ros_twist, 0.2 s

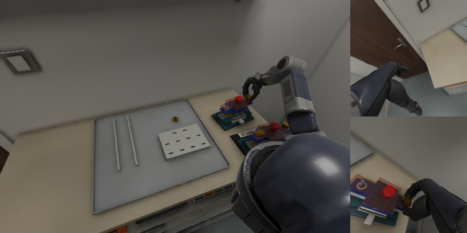R 418 -704 125, 0 0 -100, 95 -31 0, 22, tips 15 28 124, 23 66 125, 6 66 125, -10 43 56, -22 42 51. L 367 450 347, 0 0 -100, -100 0 0, 96, tips 15 12 123, 21 -106 124, 4 -106 125, -13 -107 122, -28 -104 102. Base. Head -34 44. Camera 100 -47 602, 59 -41 -70, -57 -83 0

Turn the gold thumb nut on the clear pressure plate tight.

right_twist: {linear: {x: 0.000, y: 0.000, z: 0.000}, angular: {x: -0.02, y: 0.00, z: -1.85}}
right_gripper: {position: 0.007}
right_thumb: {thumb_x: -0.001, thumb_y: -0.009, thumb_z: -0.001}
right_index: {index_x: 0.000, index_y: 0.000, index_z: 0.000}
right_middle: {middle_x: 0.000, middle_y: 0.000, middle_z: 0.000}
right_ring: {ring_x: 0.000, ring_y: 0.000, ring_z: 0.000}
right_little: {little_x: 0.000, little_y: 0.000, little_z: 0.000}
left_twist: {linear: {x: -0.001, y: 0.002, z: 0.000}, angular: {x: 0.00, y: 0.00, z: 0.00}}
left_gripper: {position: 0.096}
left_thumb: {thumb_x: 0.000, thumb_y: 0.000, thumb_z: 0.000}
left_index: {index_x: 0.000, index_y: 0.000, index_z: 0.000}
left_middle: {middle_x: 0.000, middle_y: 0.000, middle_z: 0.000}
left_ring: {ring_x: 0.000, ring_y: 0.000, ring_z: 0.000}
left_little: {little_x: 0.000, little_y: 0.000, little_z: 0.000}
cmd_vel: {linear: {x: 0.000, y: 0.000}, angular: {z: 0.00}}
head: {pan: 0.00, tilt: 0.00}
